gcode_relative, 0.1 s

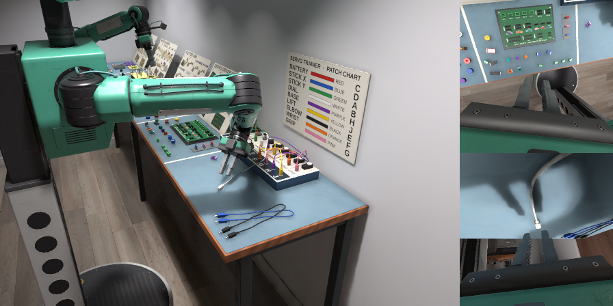R 497 -162 49, -59 -39 -71, 55 -84 1, 19. L 410 396 344, 13 -21 -97, -33 -93 16, 19. Base. Camera 27 -1152 669, 40 80 -44, 90 -44 0

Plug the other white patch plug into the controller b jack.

T1 G91 G1 X-2.3 Y-2.4 Z-1.9
